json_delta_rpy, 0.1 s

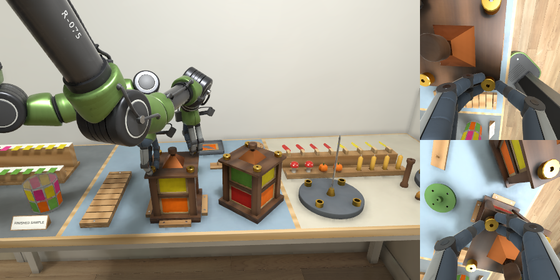R 588 -14 193, -2 -5 -100, -39 -92 5, 16, tips 0 -17 144, 12 16 146, -12 17 146. L 421 -3 192, 4 3 -100, -80 -59 -5, 16, tips 0 16 144, 12 -17 146, -12 -17 146. Base. Camera -33 -633 624, 69 60 -42, 64 -77 -4

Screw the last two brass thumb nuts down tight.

{"right": {"position": {"x": 0.1, "y": -0.1, "z": 1.2}, "rotation": {"roll": 0.0, "pitch": 0.0, "yaw": 11.8}, "grip": 0.15, "thumb": {"thumb_x": 0.0, "thumb_y": -1.4, "thumb_z": 0.2}, "index": {"index_x": 0.0, "index_y": 1.5, "index_z": 0.0}, "middle": {"middle_x": 0.0, "middle_y": 1.5, "middle_z": 0.1}}, "left": {"position": {"x": 0.7, "y": -1.2, "z": 0.3}, "rotation": {"roll": -0.5, "pitch": 0.5, "yaw": 11.8}, "grip": 0.15, "thumb": {"thumb_x": 0.0, "thumb_y": 1.3, "thumb_z": 0.1}, "index": {"index_x": 0.0, "index_y": -1.6, "index_z": 0.1}, "middle": {"middle_x": 0.0, "middle_y": -1.5, "middle_z": 0.1}}}
